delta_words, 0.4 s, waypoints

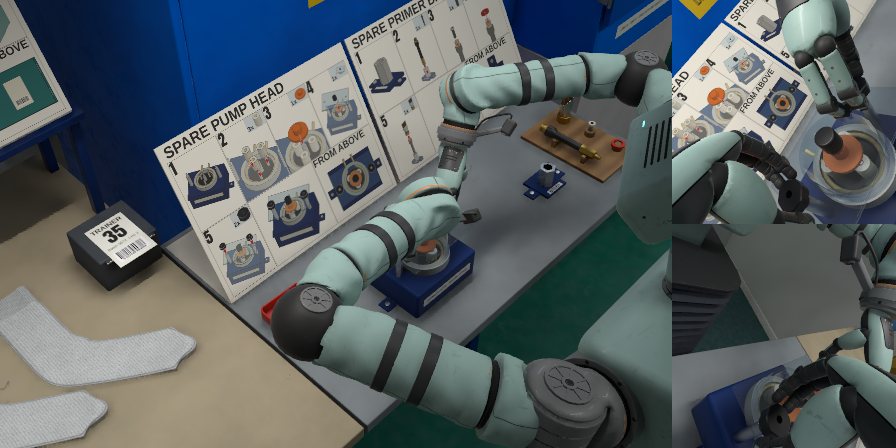R 164 1030 1044, 0 100 0, -40 0 -92, 32, tips 13 17 104, 20 62 105, 5 62 105. L 78 1030 958, 1 100 0, 45 -1 -89, 32, tips 12 -17 105, 20 -61 106, 5 -62 105. Base. Camera 1160, -2 71 70, 100 3 0

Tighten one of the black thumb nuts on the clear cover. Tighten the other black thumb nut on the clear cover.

R left 1 tipnear 1 ccw 22 close 13t500506500i500491500m500496501 L left 1 up 1 ccw 22 tipleft 1 close 24t500491500i500505500m500502500
